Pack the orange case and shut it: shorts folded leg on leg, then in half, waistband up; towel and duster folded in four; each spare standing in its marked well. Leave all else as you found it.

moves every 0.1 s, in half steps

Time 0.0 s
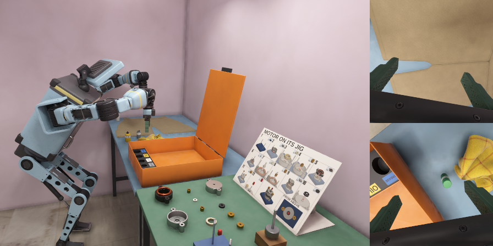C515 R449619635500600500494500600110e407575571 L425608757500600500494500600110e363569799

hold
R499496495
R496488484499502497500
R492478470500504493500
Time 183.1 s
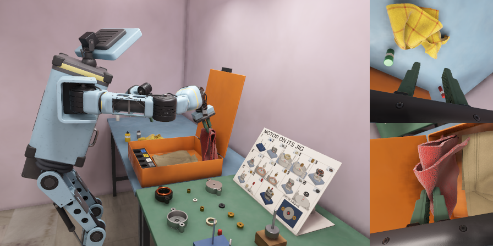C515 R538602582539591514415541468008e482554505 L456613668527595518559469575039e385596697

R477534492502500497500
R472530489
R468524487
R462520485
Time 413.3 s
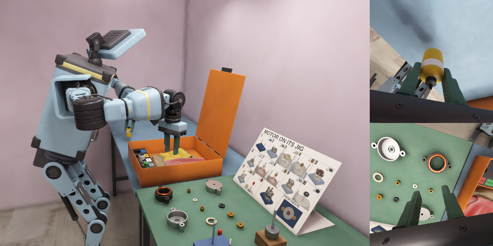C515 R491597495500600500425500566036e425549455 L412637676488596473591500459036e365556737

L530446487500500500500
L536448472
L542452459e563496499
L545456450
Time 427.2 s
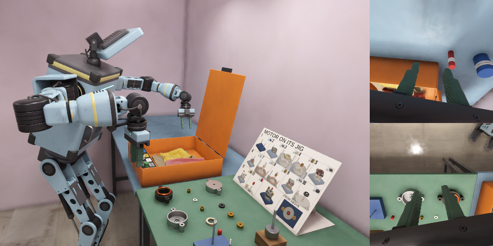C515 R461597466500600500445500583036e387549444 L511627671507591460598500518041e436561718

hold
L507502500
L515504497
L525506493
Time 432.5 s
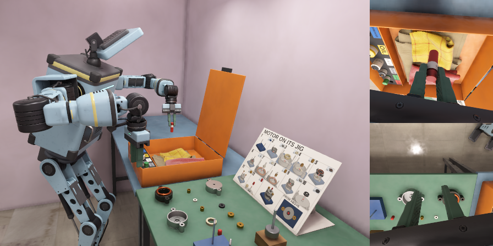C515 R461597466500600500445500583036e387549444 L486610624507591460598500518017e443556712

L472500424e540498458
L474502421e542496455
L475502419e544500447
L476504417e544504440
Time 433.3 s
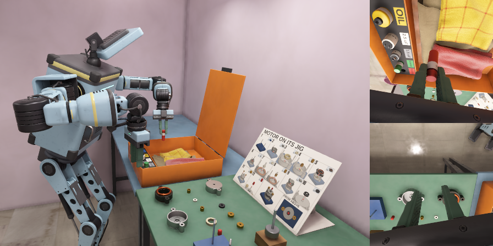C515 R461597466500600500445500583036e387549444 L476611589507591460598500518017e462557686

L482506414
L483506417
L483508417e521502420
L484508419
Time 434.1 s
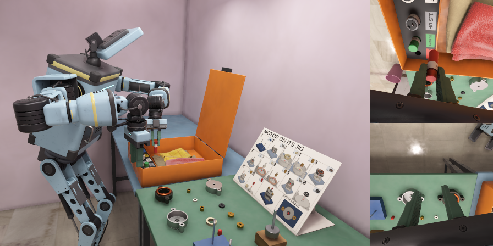C515 R461597466500600500445500583036e387549444 L469615554507591460598500518017e469561652

L483514437
L483528442e494512439
L485542445e491518444
L486552453
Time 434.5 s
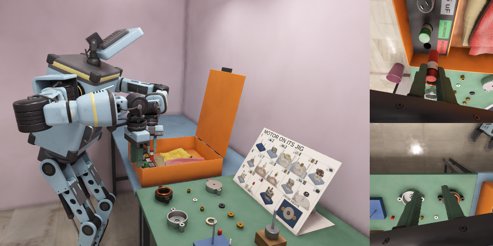C515 R461597466500600500445500583036e387549444 L466621541507591460598500518017e468564639

L487554463
L491544472
L495530481
L498514492
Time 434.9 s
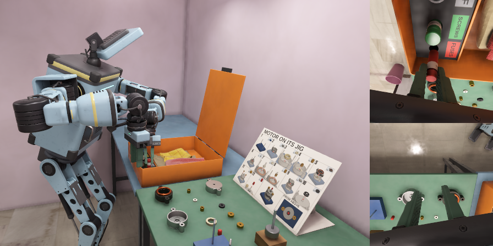C515 R461597466500600500445500583036e387549444 L464630534507591460598500518017e465570632

hold
L500500500
hold
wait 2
L500502500
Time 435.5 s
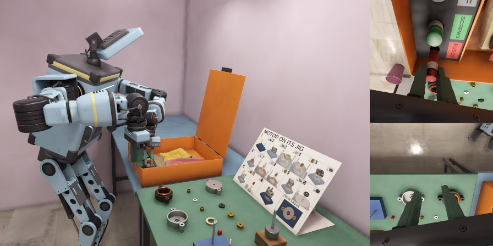C515 R461597466500600500445500583036e387549444 L464631534507591460598500518017e465570631

L503506499
L503510499
L501512498
L501512498
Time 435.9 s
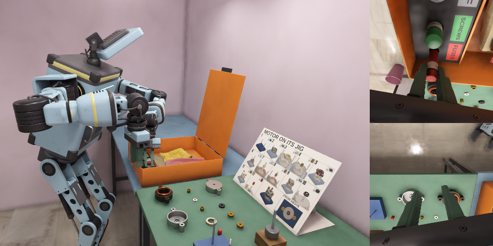C515 R461597466500600500445500583036e387549444 L464633534507591460598500518017e465571631

L500512500
L500512500
L500512500
L500510500
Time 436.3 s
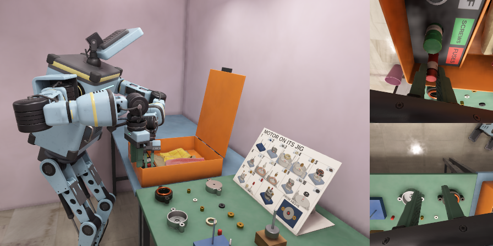C515 R461597466500600500445500583036e387549444 L464636534507591460598500518017e464573631

L500510500
L500510500
L500512500
L500512500
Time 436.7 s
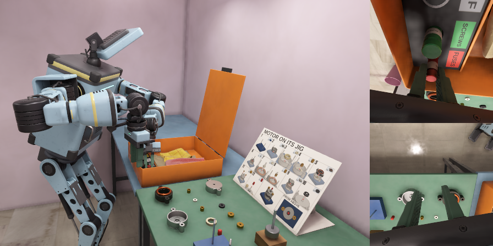C515 R461597466500600500445500583036e387549444 L464638534507591460598500518017e464574631

L500512500
L500512500
L500512500
L500510500
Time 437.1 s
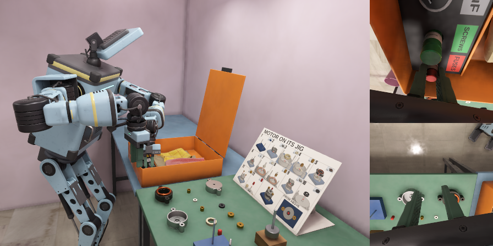C515 R461597466500600500445500583036e387549444 L464641534507591460598500518017e463576631

L500510500
L500508500e501498498
L500500500
hold
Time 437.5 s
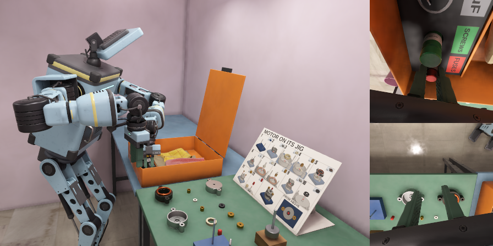C515 R461597466500600500445500583036e387549444 L464641534507591460598500518017e463575631

hold
hold
hold
hold
L500500500500500500512
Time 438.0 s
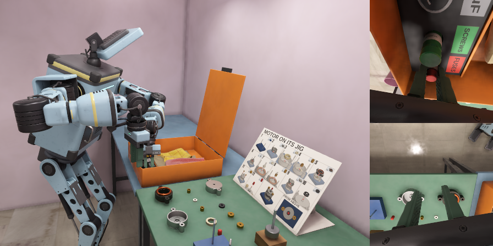C515 R461597466500600500445500583036e387549444 L464641534507591460598500518017e463575631

hold
hold
hold
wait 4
L500484500
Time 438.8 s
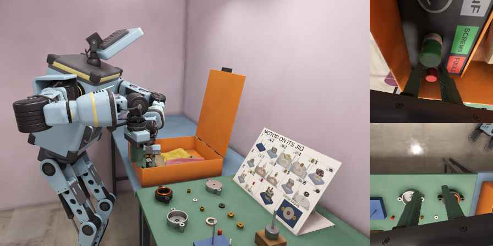C515 R461597466500600500445500583036e387549444 L464641534507591460598500518029e463575631

L500468500
L501450503
L500440507500498500503
L505432519500494500500
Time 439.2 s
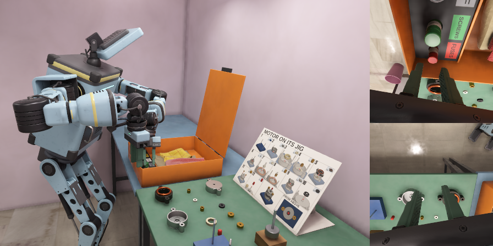C515 R461597466500600500445500583036e387549444 L464629535508591460598500519032e465570632

L509436540500492500505
L516442564500490500500
L521454584502490501500
L523472589502490501500
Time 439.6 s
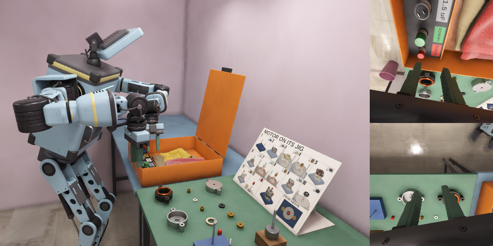C515 R461597466500600500445500583036e387549444 L468618549511591461596500526035e468564645

L522490586500490500505e503488584
L523498585500490500500e498490584
L522498586500490500500e494492584
L520500590502490501500
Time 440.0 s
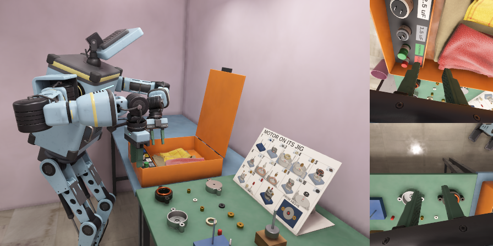C515 R461598466500600500445500583036e387549444 L472617568514591461594500534040e468562663

L521498593502488501504
L522498591500488500500
L524500592500490500503
L524500595500490500500e467490587
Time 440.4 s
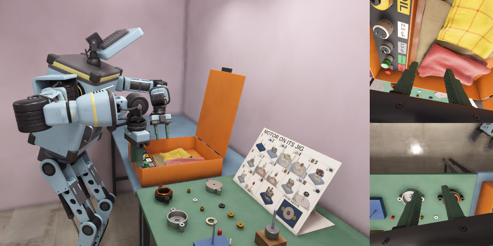C515 R461597466500600500445500583036e387549444 L477617588517591463591500541047e463562682

L524500595500490500500e461488584
L525500593500490500500e457490579
L526500591502490501505e454492573
L529502590502490501500e452492567
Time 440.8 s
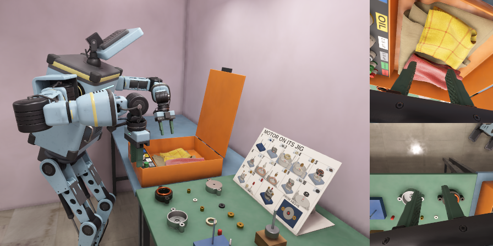C515 R461597466500600500445500583036e387549444 L482617608520591464588500548052e454559700

L532500590500490500500e451492562
L533500588500488500500e452492556
L537498585500488500505
L538500582500488500500
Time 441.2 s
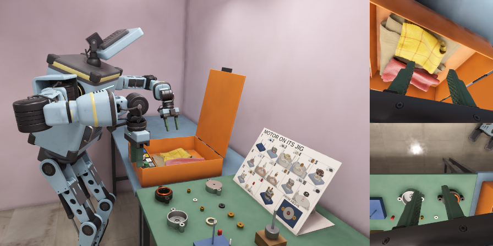C515 R461597466500600500445500583036e387549444 L490616627523591466583500555057e443558712

L541502581502488501500
L545504583502486501500
L545506586502486501505
L549508588500484500500
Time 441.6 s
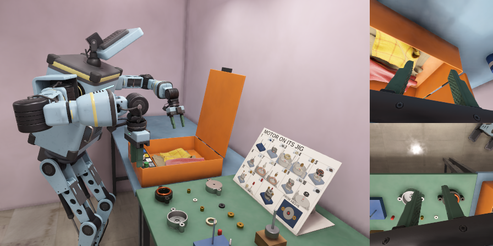C515 R461597466500600500445500583036e387549444 L499617646525592469577500564062e436557719

L553510585500484500503e480494514
L555514582502484501500
L560514576502484501500
L563518568502484501500
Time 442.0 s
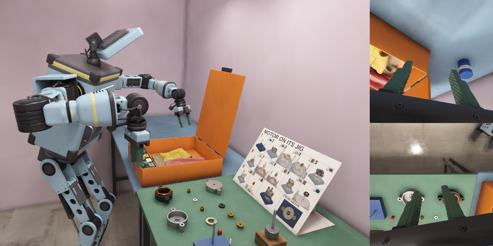C515 R461597466500600500445500583036e387549444 L511620663528592473569500572065e433557720

L567516557500484500503
L570518542501486498500
L574522528501488498500
L579528515500488500500e552512454
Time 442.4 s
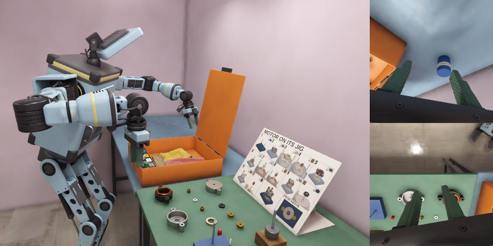C515 R461597466500600500445500583036e387549444 L527625671531592476562500579068e439560715

L583530504500488500500e558512443
L579530495503490499500
L570530487503492499500
L555522485501494498500
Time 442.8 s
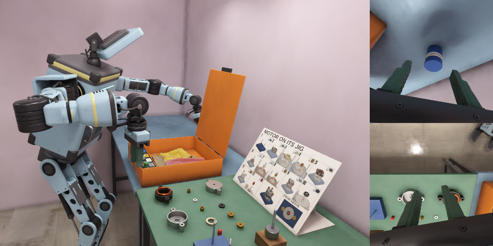C515 R461597466500600500445500583036e387549444 L543631670532592478556500583068e452563702

L537516487
L520510493501498498500
hold
hold
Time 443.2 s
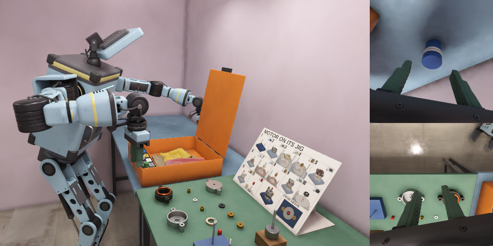C515 R461597466500600500445500583036e387549444 L546633669533592479555500583068e455566696

hold
hold
L501504498
L503508499
L506514497
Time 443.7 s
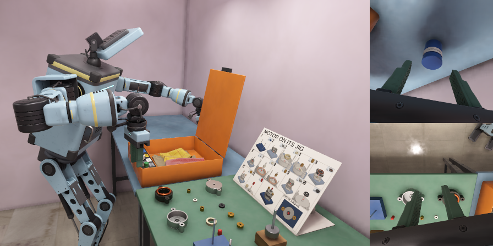C515 R461597466500600500445500583036e387549444 L547634669533592479555499584068e455566696

L507518495
L508524493
L509528496500500500497
L510528494
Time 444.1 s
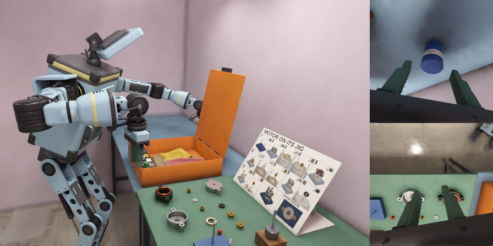C515 R461597466500600500445500583036e387549444 L549639668533592479555500583065e457569692

L510526494
L508524493
L507522495498498499500
L506516497
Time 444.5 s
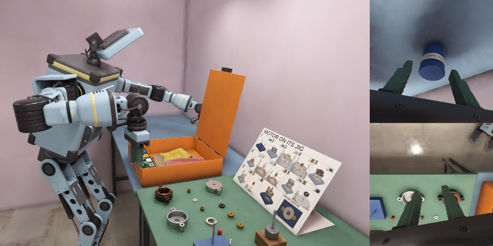C515 R461597466500600500445500583036e387549444 L551644667533592478555500584065e459572687

L504512498
hold
hold
hold
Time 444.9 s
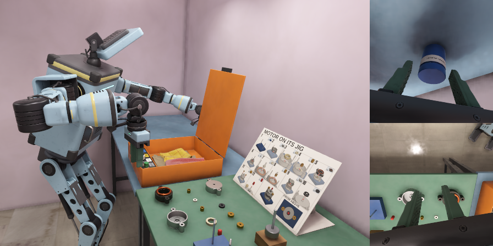C515 R461597466500600500445500583036e387549444 L551646667533592478554500584065e459573685

L502500501502500501467
L502500501502502501460
L500500500500502500460
L500502500500500500460
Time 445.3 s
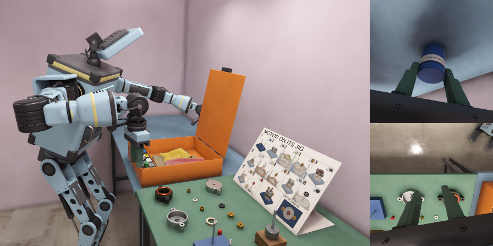C515 R461597466500600500445500583036e387549444 L551646667533592479555500583043e460573684

L500502500500500500490
L500502500500500500490
L500502500500500500490
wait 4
L497490505
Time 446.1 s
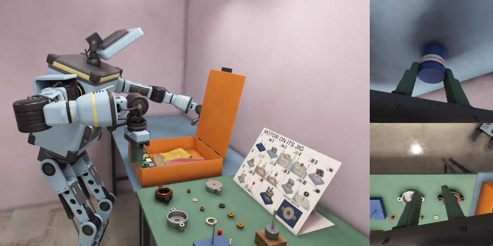C515 R461597466500600500445500583036e387549444 L551646667533592479555500583043e460573684

L492476509
L488460516
L479452520e483466550
L466446524499506502500
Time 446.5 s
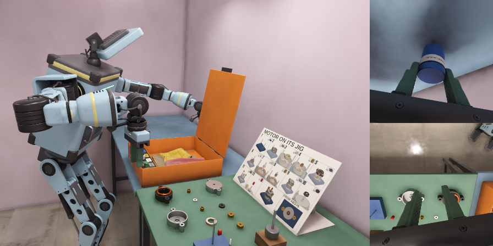C515 R461597466500600500445500583036e387549444 L548639670533592479555499584043e457569692

L451446525499514502500
L437452526499518502500
L427454523500520500500
L426458513500520500500
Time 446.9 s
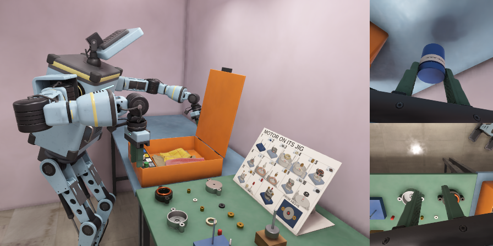C515 R461597466500600500445500583036e387549444 L536628675530592475564500577043e447562708

L429466503499520502500
L436472491499524502500e460480537
L444476482500528500500
L447476476500532500500
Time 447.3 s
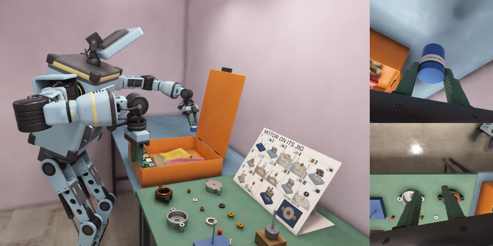C515 R461597466500600500445500583036e387549444 L522621674525592471577499564043e437558717

L448480475499532502500
L450480474499532502500
L450480474500532500500
L450480474500532500500
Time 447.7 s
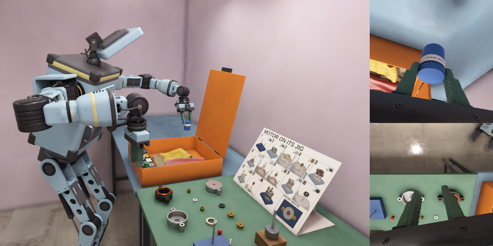C515 R461597466500600500445500583036e387549444 L511617668517592466590500544043e433557720

L451482472500532500500
L451486472499532502500
L453488473499530502500
L454490471500530500500
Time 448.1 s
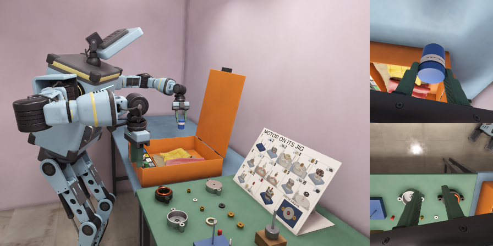C515 R461597466500600500445500583036e387549444 L500614662508592462598500522043e430556722

L452490471500532500500
L451492472500532500500
L454494471500532500500
L454498471499532502500e503494499
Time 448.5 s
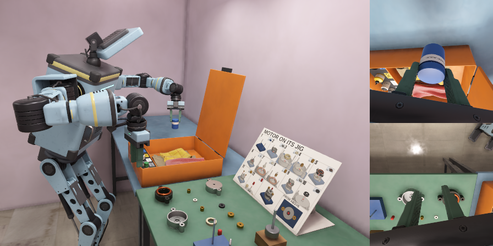C515 R461597466500600500445500583036e387549444 L490612656500592462600500498043e429556723

L455500470499530502500
L457498466500530500500
L458498465500532500500
L459500463500532500500
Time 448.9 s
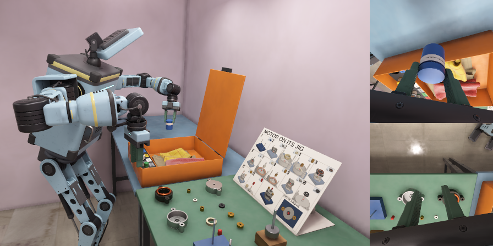C515 R461597466500600500445500583036e387549444 L481612649491592463597500475043e431556722

L462500462500532500500
L463500460500532500500
L464500459499530502500
L463500456499530502500
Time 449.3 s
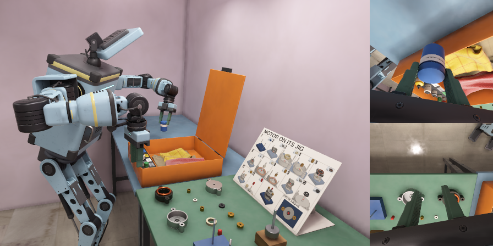C515 R461597466500600500445500583036e387549444 L473612640482592466588500453043e435557719

L465500457500532500500
L466500455500532500500e534498473
L464500454500530500500
L466500455500530500500
